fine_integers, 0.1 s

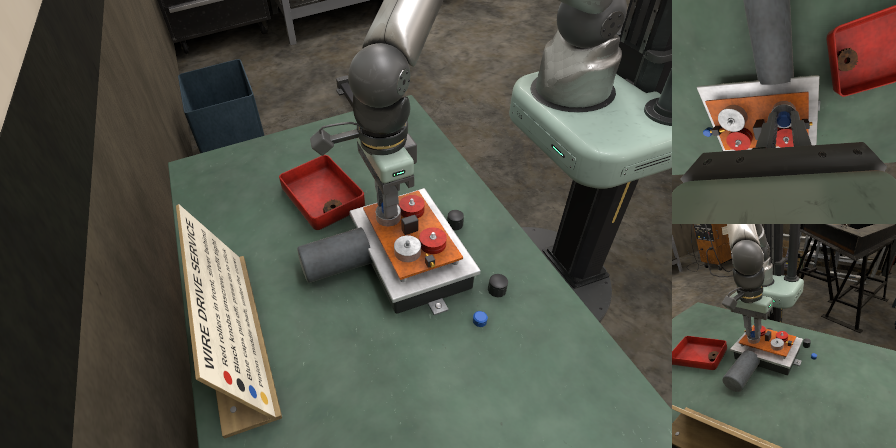R 542 225 99, 0 0 -100, 0 -100 0, 19. Camera 727 765 648, -13 -69 -71, -95 30 -12
54153,22507,9871,-31378,24,-11,1900

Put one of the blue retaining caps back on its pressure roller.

54149,22501,9871,-31384,57,-10,23
